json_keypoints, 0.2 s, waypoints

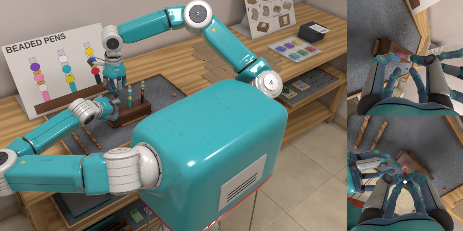R 466 35 179, 1 -1 -100, -14 -99 1, 7, tips 0 -10 123, 10 0 123, 0 10 124, -11 0 123. L 449 64 125, 40 -75 -52, 81 2 59, 31, tips 0 22 123, 22 0 123, 0 -22 123, -22 0 123. Base. Camera -418 564 930, 56 -52 -65, -65 -76 6
{"right": {"points": [465.5, 35.7, 299.2, 468.1, 48.2, 179.1, 464.4, 21.4, 179.3], "thumb": [0.0, -10.2, 123.4], "index": [10.2, 0.0, 123.1], "middle": [0.0, 10.3, 123.6], "ring": [-11.0, 0.0, 122.9]}, "left": {"points": [400.9, 154.1, 188.4, 470.0, 64.6, 140.5, 428.9, 63.6, 110.4], "thumb": [0.0, 22.4, 122.9], "index": [22.4, 0.0, 122.9], "middle": [0.0, -22.0, 123.3], "ring": [-22.1, 0.0, 123.1]}, "base": [0.0, 0.0, 0.000]}

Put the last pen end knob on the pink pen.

{"right": {"points": [465.9, 35.8, 297.9, 466.7, 47.5, 177.8, 465.6, 22.3, 178.0], "thumb": [0.0, -10.7, 123.5], "index": [10.8, 0.0, 123.1], "middle": [0.0, 10.9, 123.6], "ring": [-11.5, 0.0, 123.0]}, "left": {"points": [404.3, 151.2, 184.2, 473.6, 61.8, 136.6, 432.0, 60.7, 106.0], "thumb": [0.0, 22.5, 122.9], "index": [22.5, 0.0, 122.8], "middle": [0.0, -22.7, 123.3], "ring": [-21.9, 0.0, 123.1]}, "base": [-0.2, 0.0, 0.000]}
